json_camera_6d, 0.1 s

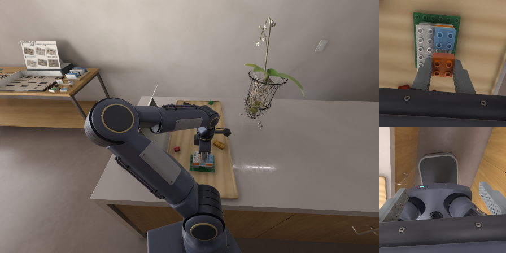R 404 211 118, 0 72 70, 24 67 -70, 110. L 63 127 682, 0 72 69, -7 69 -72, 30. Base. Head 76 44. Camera 679, 0 -72 -70
{"right": {"position": [0.404, 0.211, 0.118], "rotation": [0.970, -0.168, 0.175, 0.243, 0.675, -0.697], "gripper": 0.110}, "left": {"position": [0.063, 0.127, 0.682], "rotation": [0.997, 0.048, -0.055, -0.073, 0.688, -0.722], "gripper": 0.030}, "base": [0.000, 0.000, 0.000], "head": [1.326, 0.769]}

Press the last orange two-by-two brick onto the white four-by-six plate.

{"right": {"position": [0.404, 0.211, 0.117], "rotation": [0.970, -0.168, 0.174, 0.242, 0.675, -0.697], "gripper": 0.110}, "left": {"position": [0.063, 0.128, 0.682], "rotation": [0.997, 0.048, -0.054, -0.072, 0.689, -0.721], "gripper": 0.001}, "base": [0.000, 0.000, 0.000], "head": [1.326, 0.769]}
